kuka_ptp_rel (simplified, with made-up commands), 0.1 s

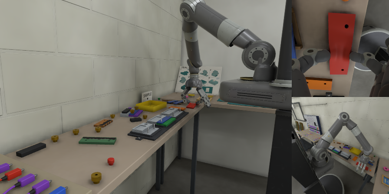R joints -10 49 -51 115 40 52 79, 475 -250 820, -1 0 -100, -97 -23 1, 39, tips 0 -33 157, 30 103 172, 0 29 159, -30 107 171. Torso joints 737. Base. Camera -129 963 1085, 64 -75 -17, -76 -65 1

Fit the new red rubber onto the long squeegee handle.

PTP_REL {A1 -0.51, A2 -0.63, A3 -0.69, A4 0.01, A5 -1.00, A6 0.68, A7 0.39}
GRIP(22.5)
SET_index({index_x 0.0, index_y -1.5, index_z 1.0})
SET_middle({middle_x 0.0, middle_y -1.4, middle_z 0.2})
SET_ring({ring_x 0.0, ring_y 1.6, ring_z -1.3})
